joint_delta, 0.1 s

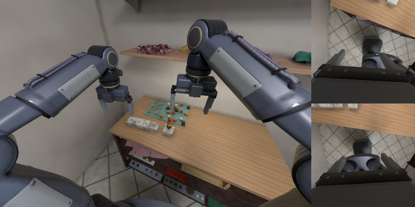R joints -47 23 -6 55 -14 115 37, 374 -46 1343, 0 0 -100, 0 -100 0, 110. L joints -12 3 6 77 -20 105 13, 371 247 1284, 0 0 -100, 0 -100 0, 110. Torso joints 557. Base. Head 11 36. Camera 57 17 1586, 79 15 -59, 19 -98 0

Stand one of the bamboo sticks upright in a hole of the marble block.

R501502500497500501499500 L500500500499500501500500 B519501550
